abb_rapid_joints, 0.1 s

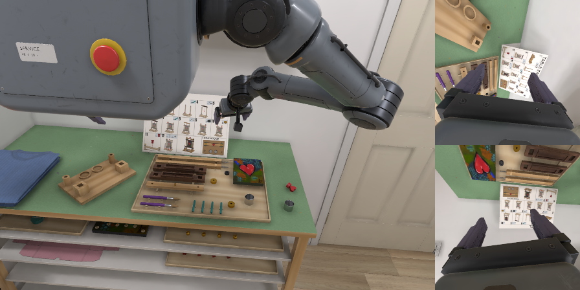R joints 18 58 -47 120 -29 -51 77, 479 -231 1134, 64 12 -76, -28 96 -9, 94. L joints 17 57 -45 120 -29 -52 -2, 481 232 1135, 64 -11 -76, 76 -7 65, 94. Torso joints 786. Base. Camera -462 -215 1593, 85 2 -52, 6 -100 5
T_ROB_R: MoveAbsJ [18.2,57.9,-47.0,120.4,-28.6,-51.2,76.9], vmax, fine, tool0;
T_ROB_R: g_MoveTo 94.0;
T_ROB_L: MoveAbsJ [16.8,57.0,-45.0,120.3,-29.2,-51.7,-2.0], vmax, fine, tool0;
T_ROB_L: g_MoveTo 94.0;
Set_torso [785.7];
Set_base [0.0,0.0,0.0];

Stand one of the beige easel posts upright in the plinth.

T_ROB_R: MoveAbsJ [18.2,57.9,-47.0,120.4,-28.7,-51.1,77.0], vmax, fine, tool0;
T_ROB_L: MoveAbsJ [16.9,56.8,-45.0,120.2,-29.2,-51.7,-2.0], vmax, fine, tool0;
Set_base [10.4,-10.3,0.4];
